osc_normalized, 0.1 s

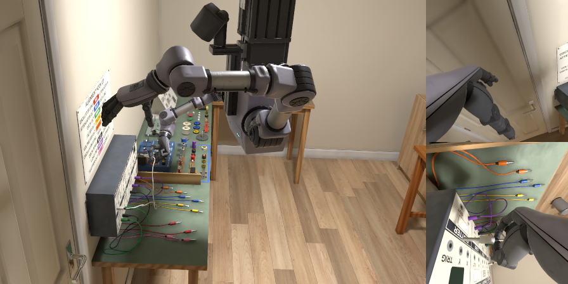R 380 -425 1036, 76 65 -7, -37 34 -86, 0, tips 15 36 107, 21 49 108, 5 45 63, -12 43 56, -28 40 50. L 503 367 1621, 13 -18 -98, -98 15 -16, 96, tips 15 12 123, 26 -105 124, 5 -106 125, -16 -106 122, -40 -102 103. Base. Camera 542 1415 2103, -23 -86 -47, -97 23 4

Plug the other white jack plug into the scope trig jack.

[0.038, 0.001, -0.004, -0.077, -0.059, -0.049, 1.00, 0.000, 0.000, 0.000, 0.000, 0.000, 0.000, 0.000, 0.000, 0.000, 0.000, 0.000, 0.000, 0.000, 0.000, 0.000, 0.000, 0.000, 0.000, 0.000, 0.000, 0.000, -1.00, 0.000, 0.000, 0.000, 0.000, 0.000, 0.000, 0.000, 0.000, 0.000, 0.000, 0.000, 0.000, 0.000, 0.000, 0.000, 0.000, 0.000, 0.000]
